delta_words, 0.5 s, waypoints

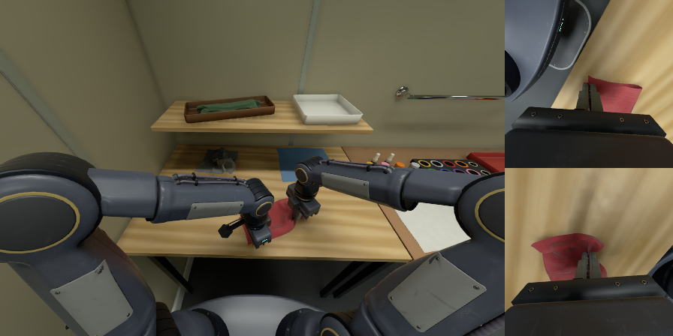R 160 536 335, 0 100 0, 43 0 -90, 2. L 7 535 248, 0 100 1, -43 -1 90, 2. Base. Head 0 42. Camera 549, 0 67 74, 100 0 0

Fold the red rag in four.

R down 1 tipaway 0 open 32 L left 1 down 2 tipaway 0 open 2 B500500500 E500500
